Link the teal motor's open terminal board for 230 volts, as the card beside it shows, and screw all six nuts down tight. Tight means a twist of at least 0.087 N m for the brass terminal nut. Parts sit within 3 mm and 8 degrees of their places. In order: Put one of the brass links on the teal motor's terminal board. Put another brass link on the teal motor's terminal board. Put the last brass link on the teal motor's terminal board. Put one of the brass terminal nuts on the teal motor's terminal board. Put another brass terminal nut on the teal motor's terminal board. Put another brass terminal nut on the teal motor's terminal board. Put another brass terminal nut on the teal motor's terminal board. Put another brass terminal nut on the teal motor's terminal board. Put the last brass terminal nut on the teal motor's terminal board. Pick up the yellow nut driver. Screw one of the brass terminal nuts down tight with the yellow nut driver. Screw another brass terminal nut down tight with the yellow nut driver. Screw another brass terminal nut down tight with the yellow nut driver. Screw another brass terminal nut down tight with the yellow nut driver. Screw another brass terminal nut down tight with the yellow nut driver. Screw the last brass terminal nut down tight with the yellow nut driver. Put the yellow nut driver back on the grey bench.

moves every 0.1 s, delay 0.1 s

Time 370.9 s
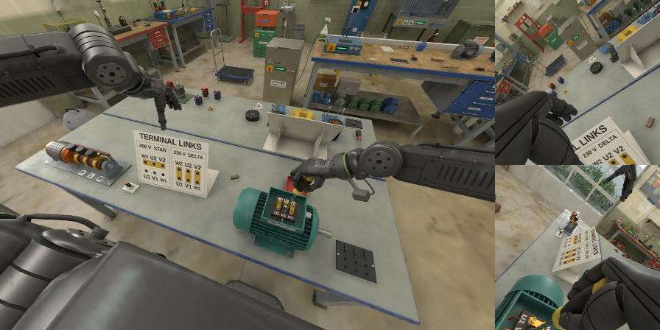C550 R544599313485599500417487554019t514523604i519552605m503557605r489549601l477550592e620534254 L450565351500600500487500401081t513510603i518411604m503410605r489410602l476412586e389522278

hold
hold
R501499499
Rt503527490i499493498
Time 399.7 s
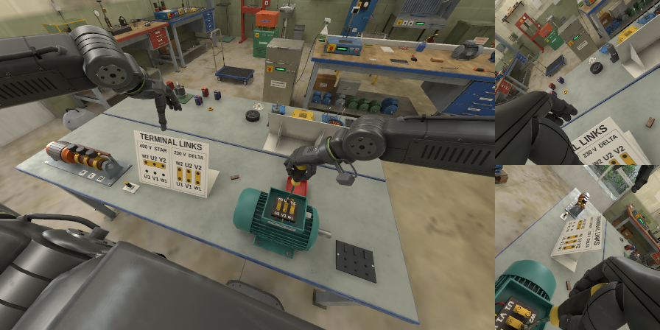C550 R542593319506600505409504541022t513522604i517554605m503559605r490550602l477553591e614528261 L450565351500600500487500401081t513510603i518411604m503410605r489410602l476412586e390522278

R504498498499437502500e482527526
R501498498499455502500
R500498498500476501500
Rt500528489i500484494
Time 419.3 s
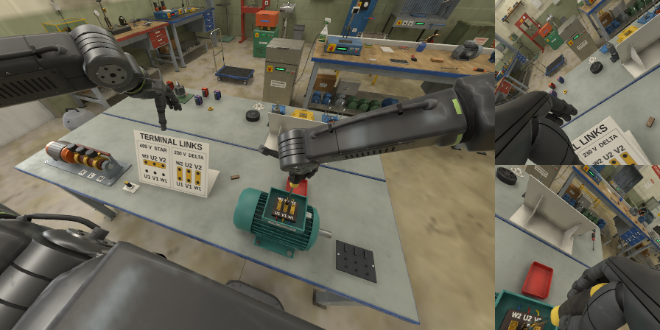C550 R541597322500600496568503573021t513521604i519552605m503559604r489550601l477553591e585513278 L450565351500600500487500401081t513510603i518411604m503410605r489410602l476412586e391521278

R501492496500457500500e528493482
R501496494500441500500e539497476
R500498493500436500500e543501473
R500498494500434500500e543505471
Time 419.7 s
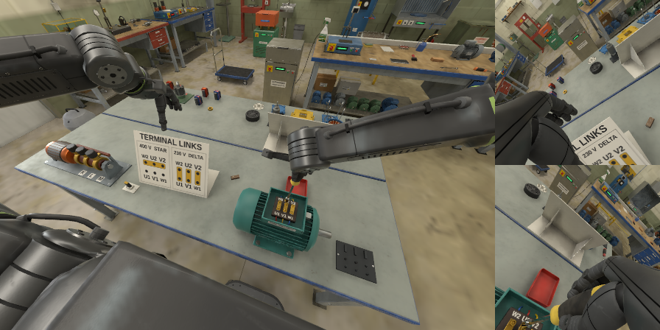C550 R541594321502600496539503592021t513521604i519552605m503559605r489550601l477553591e591511273 L450565351500600500487500401081t513510603i518411604m503410605r489410602l476412586e390521278

R500498494501435501500e537504472
R502498495501440501500
R503498495500445501500
R503497497501449501500e521516490
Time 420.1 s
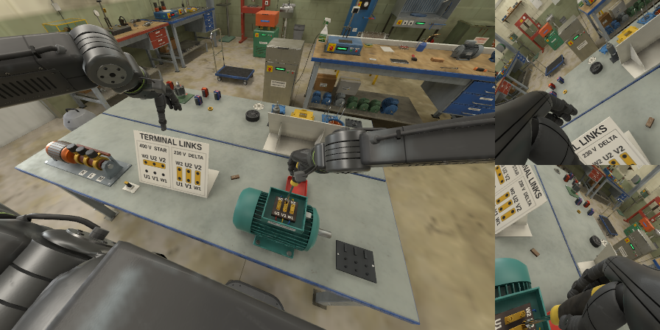C550 R540594320504600497473504596021t513521604i519552605m503559605r489550601l477553591e603512264 L450565351500600500487500401081t513510603i518411604m503410605r489410602l476412586e390522278

R501497499501450502500e532546495
R502497499501450502500
R505499498500445501500
R506499497500440501500
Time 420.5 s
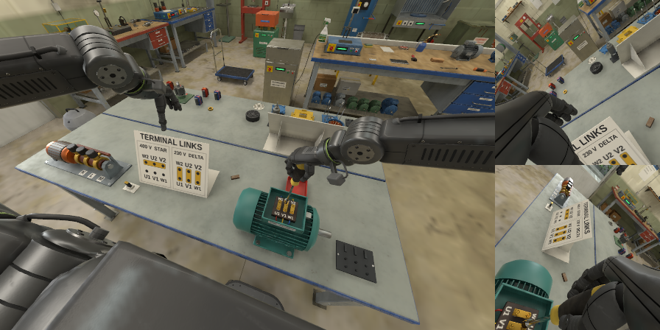C550 R541593319505600500423504563021t513521604i519552605m503559605r489550601l477553591e612522261 L450565351500600500487500401081t513510603i518411604m503410605r489410602l476412586e390522278

R505498497499436501500
R503498498499435502500e481529527
R501498498499451502500
R500498499500472502500
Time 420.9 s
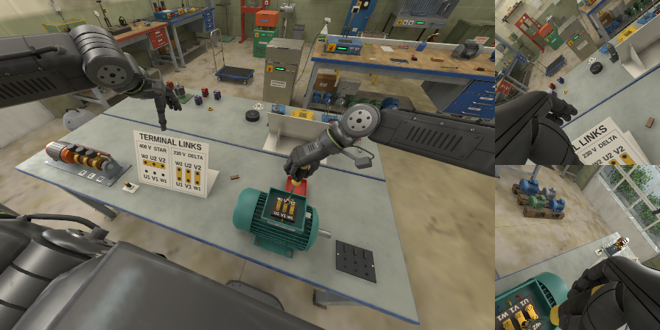C550 R543593319504600503401504489021t514522604i519552605m503559605r489550601l477553591e611538267 L450565351500600500487500401081t513510603i518411604m503410605r489410602l476412586e389522278

hold
R501499498500497500500
hold
hold
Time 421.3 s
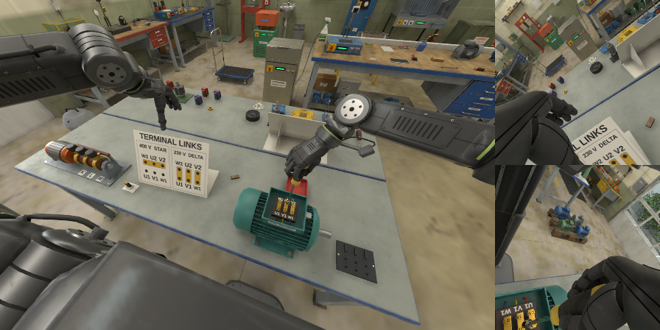C550 R543592319501600504406502465021t514522604i519552605m503559605r489550601l477553591e609539270 L450565351500600500487500401081t513510603i518411604m503410605r489410602l476412586e390521277

R500506498502500499500
R499513497504500498500
R500514497504500498500
R500510497503504499500
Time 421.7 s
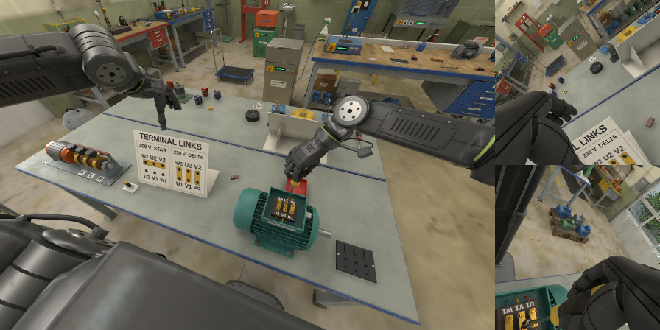C550 R543594319502600505406504465021t514522604i519552605m503559605r489550601l477553591e608540270 L450565351500600500487500401081t513510603i518411604m503410605r489410602l476412586e390521278

R500505498502522500500t501528489i497485494m502489496r501497499e509493490
R498502498501542500500e514483483
R498502498500557500500
R497501499500563501500i499486495m501490497r501498499e505459483
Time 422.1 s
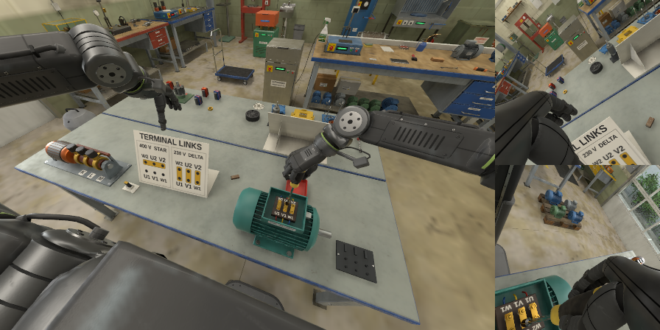C550 R542597319505600507401506485021t513521604i517552605m503559604r489549601l477553591e611538268 L450565351500600500487500401081t513510603i518411604m503410605r489410602l476412586e390521278

R497501500501561501500
R497501500501556501500e483450496
R497502500500555501500e487476502
R497502501500558501500
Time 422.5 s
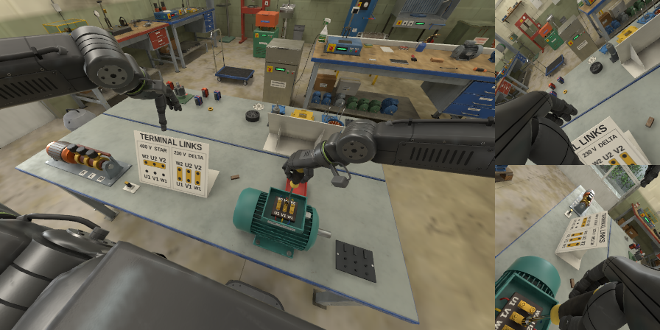C550 R541597320509600503412507547022t513521604i517553605m504558604r490550601l477553591e610523264 L450565352500600500487500401081t513510603i518411604m503410605r489410602l476412586e390522278

R499501503501563501500
R500501505502565500500
R501501505502566500500e468500528
R501501504501566500500e456489529
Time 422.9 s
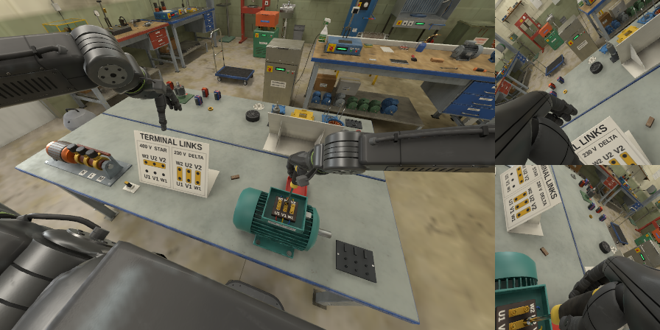C550 R541597320508600495471507595022t513521604i517553605m504558604r490550601l477553591e606521267 L450565352500600500487500401081t513510603i518411604m503410605r489410602l476412586e390521278

R501501503501566499500e445477527
R502501502501566499500e440476524
R503497501501554498500
R503491500501533498500
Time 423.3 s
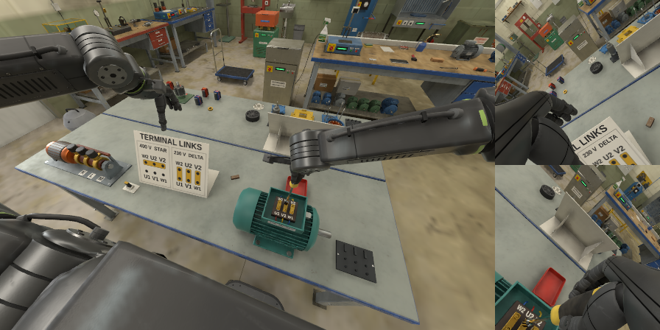C550 R540597322502600492546507589022t513521604i517553605m504558604r490550601l477553591e590516276 L450565352500600500487500401081t513510603i518411604m503410605r489410602l476412586e390522278

R502488499500503499500e495491497
R501489496500472500500e515491487
R500493494500450500500i500485494r500499500e530495481
R499496493500439500500e539500477
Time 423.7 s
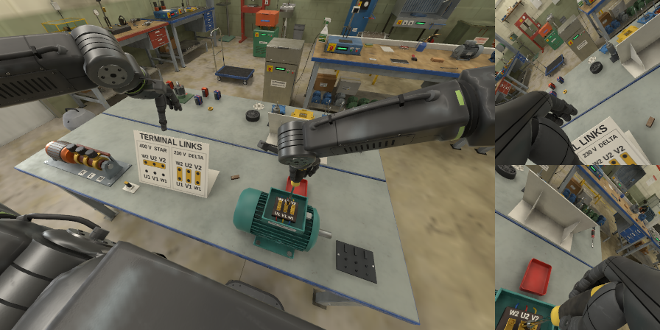C550 R541595322501600491565506576022t513521604i517553605m504559604r490550601l477553591e586512276 L450565351500600500487500401081t513510603i518411604m503410605r489410602l476412586e390521277

R499498493500436500500e542505475
R500498494500435500500r501497499e540507474
R501498495501435500500e534506475
R502498495500437501500
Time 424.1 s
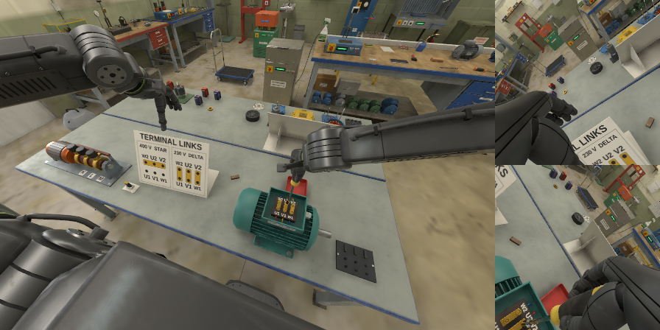C550 R540594320507600494491507599022t512521604i518552605m504559605r490550602l477553591e599513268 L450565351500600500487500401081t513510603i518411604m503410605r489410602l476412586e390522278

R502498495501440501500e525514485
R503497496501443502500e528534492
R503497497501444502500e528548498
R505498498500442502500
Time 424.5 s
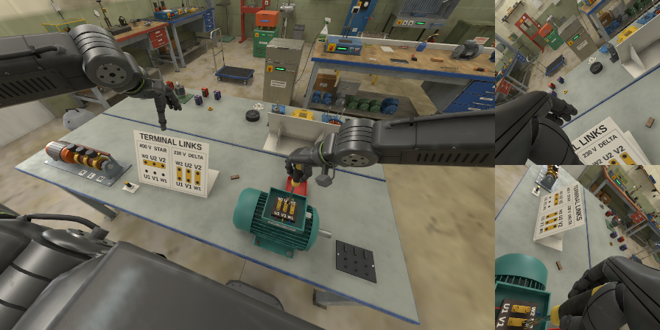C550 R541593319510599500428507569022t513521604i518552605m504559605r490550602l477553591e608517262 L450565351500600500487500401081t513510603i518411604m503410605r489410602l476412586e390522278

R506499498500439501500
R505499497499436501500e497545518
R504498497499437502500e486532523
R501498498499453502500t503528490r500497499
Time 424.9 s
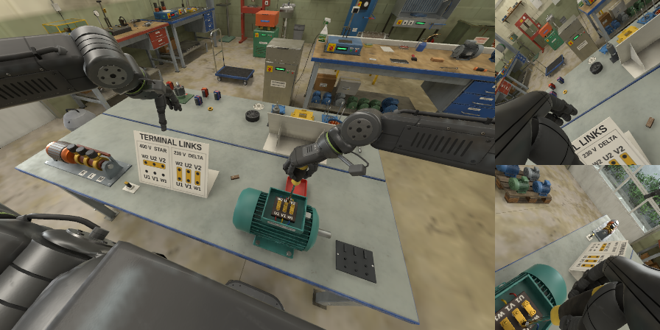C550 R542593319508599506400507506022t513521604i518552605m504559605r490550602l477553591e612534265 L450565351500600500487500401081t513510603i518411604m503410605r489410602l476412586e389522278

hold
hold
R501499497500498500500
hold
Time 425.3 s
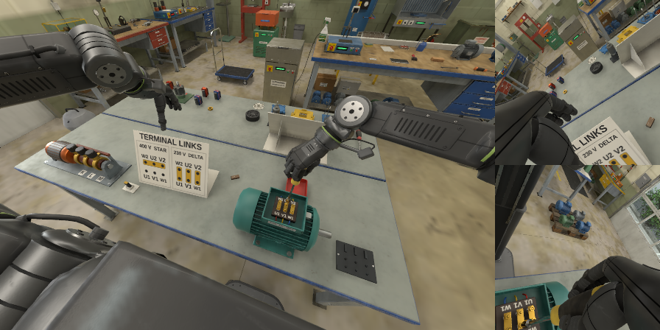C550 R543592319503600508406505466022t513521604i518552605m504559605r490550602l477553591e609539269 L450565351500600500487500401081t513510603i518411604m503410605r489410602l476412586e390522277

R502500498
R502506499
R501513499
R501514498
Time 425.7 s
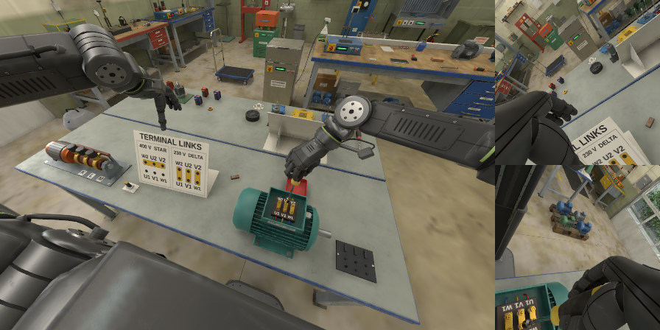C550 R543593319503600508406505466022t513521604i518552605m504559605r490550602l477553591e609539270 L450565351500600500487500401081t513510603i518411604m503410605r489410602l476412586e389522278

R501511498500502500500
R500506498500519500500
R498502498501540500500e514485483
R497502498501556500500
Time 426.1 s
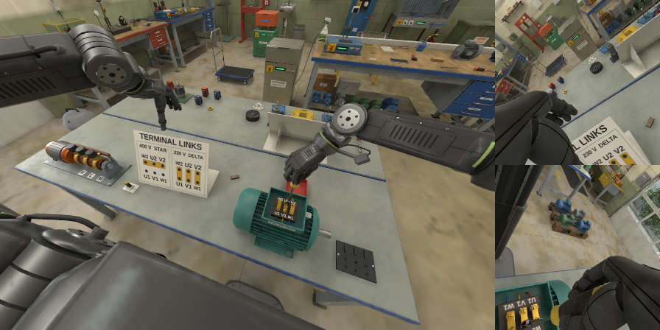C550 R543597319504600507405506471021t513521604i518552605m504559605r490550601l477553591e610541269 L450565351500600500487500401081t513510603i518411604m503410605r489410602l476412586e390522278

R497502499501562501500e507460482
R497502500500561501500
R497501500500557501500e485451496
R497502499500555501500e489475501
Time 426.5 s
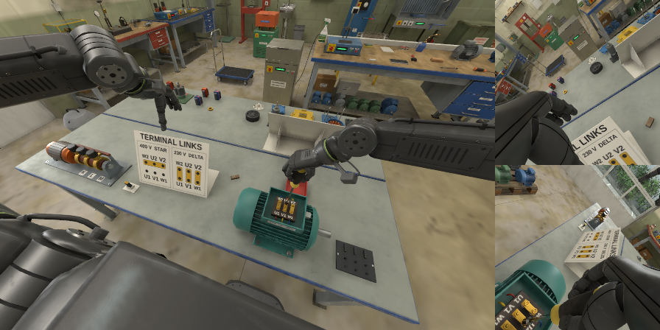C550 R542597320508600505404507529021t513521605i518552604m504559604r490550601l477553591e612529264 L450565352500600500487500401081t513510603i518411604m503410605r489410602l476412586e390522278

R497502501500558501500e492497507
R498501503501562501500
R500501504502565500500
R500501504502565500500e468497528
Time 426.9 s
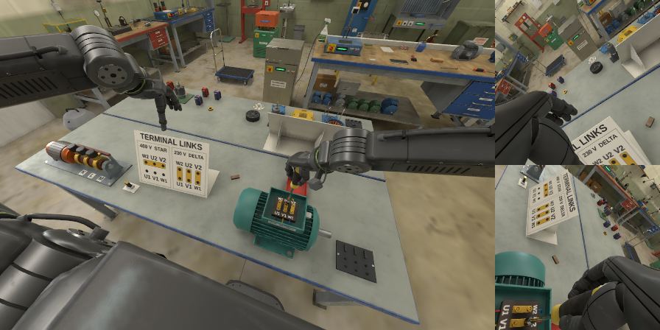C550 R541597320509600497451507587021t513521605i518552604m504559604r490549601l477553591e609523265 L450565352500600500487500401081t513510603i518411604m503410605r489410602l476412586e390521278

R500502504501565500500e454484530
R500501504501565500500e439467527
R501501503501565499500e433465523
R503498502501556498500e440469515
